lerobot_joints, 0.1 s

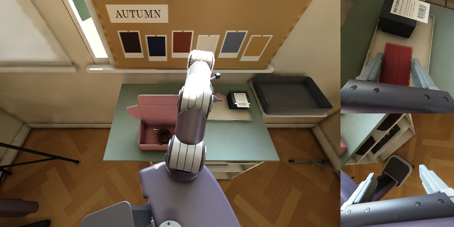R joints 20 1 11 134 37 45 89, 316 -180 1094, 8 42 -90, 67 -69 -26, 94. L joints 58 57 17 74 67 42 49, 443 548 908, 62 -18 -77, -29 -96 0, 63. Torso joints 772. Base. Head 70 57. Camera -34 68 1635, 19 52 -84, 94 -34 0
{"right_j1.pos": 20.2, "right_j2.pos": 1.2, "right_j3.pos": 11.3, "right_j4.pos": 133.5, "right_j5.pos": 37.2, "right_j6.pos": 44.6, "right_j7.pos": 89.1, "right_grip.pos": 100, "left_j1.pos": 58.4, "left_j2.pos": 56.9, "left_j3.pos": 17.1, "left_j4.pos": 74.1, "left_j5.pos": 67.0, "left_j6.pos": 42.4, "left_j7.pos": 48.7, "left_grip.pos": 67, "t1.pos": 771.6, "forward.pos": 0.0, "left.pos": 0.0, "turn_left.pos": 0.0, "pan.pos": 70.0, "tilt.pos": 56.6}

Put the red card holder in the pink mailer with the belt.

{"right_j1.pos": 20.2, "right_j2.pos": 1.2, "right_j3.pos": 11.3, "right_j4.pos": 133.5, "right_j5.pos": 37.3, "right_j6.pos": 44.6, "right_j7.pos": 89.1, "right_grip.pos": 100, "left_j1.pos": 58.7, "left_j2.pos": 46.0, "left_j3.pos": 20.4, "left_j4.pos": 84.2, "left_j5.pos": 68.8, "left_j6.pos": 42.0, "left_j7.pos": 45.7, "left_grip.pos": 62, "t1.pos": 771.5, "forward.pos": 0.0, "left.pos": 0.0, "turn_left.pos": 0.0, "pan.pos": 69.9, "tilt.pos": 56.6}
